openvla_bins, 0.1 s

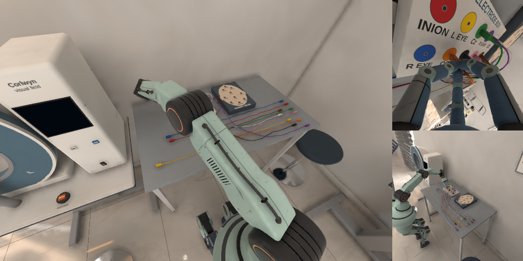R -71 -118 789, 64 26 72, 67 -64 -37, 3, tips 0 -6 147, 9 5 147, -9 6 147. Base. Head -22 52. Camera 629, 0 -62 -79

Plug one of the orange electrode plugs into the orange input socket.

128 129 129 128 128 128 0 128 129 127 127 128 127 130 127 127 128 128 128 128 128
